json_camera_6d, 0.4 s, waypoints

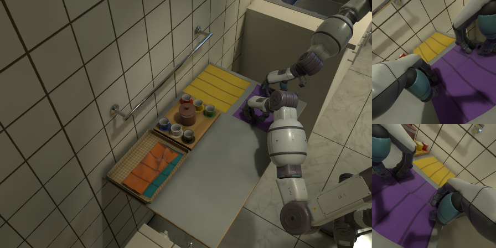R 422 -143 1719, 2 62 78, -92 -30 27, 15, tips 22 45 150, 30 80 153, 6 79 153. L 320 -26 1629, 2 62 78, 71 54 -45, 14, tips 22 -44 150, 30 -79 153, 6 -79 153. Base. Camera 1278, -2 -63 -78
{"right": {"position": [0.422, -0.143, 1.719], "rotation": [-0.403, 0.724, -0.560, -0.915, -0.304, 0.265], "gripper": 0.015, "thumb": [0.022, 0.045, 0.150], "index": [0.030, 0.080, 0.153], "middle": [0.006, 0.079, 0.153]}, "left": {"position": [0.320, -0.026, 1.629], "rotation": [0.706, -0.562, 0.430, 0.708, 0.545, -0.450], "gripper": 0.014, "thumb": [0.022, -0.044, 0.150], "index": [0.030, -0.079, 0.153], "middle": [0.006, -0.079, 0.153]}, "base": [0.000, 0.000, 0.000]}

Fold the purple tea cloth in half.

{"right": {"position": [0.422, -0.141, 1.722], "rotation": [-0.397, 0.722, -0.566, -0.917, -0.295, 0.267], "gripper": 0.007, "thumb": [0.023, 0.048, 0.150], "index": [0.030, 0.073, 0.152], "middle": [0.006, 0.076, 0.153]}, "left": {"position": [0.319, -0.024, 1.632], "rotation": [0.712, -0.560, 0.422, 0.701, 0.546, -0.458], "gripper": 0.006, "thumb": [0.022, -0.047, 0.150], "index": [0.030, -0.072, 0.152], "middle": [0.006, -0.075, 0.153]}, "base": [0.000, 0.000, 0.000]}
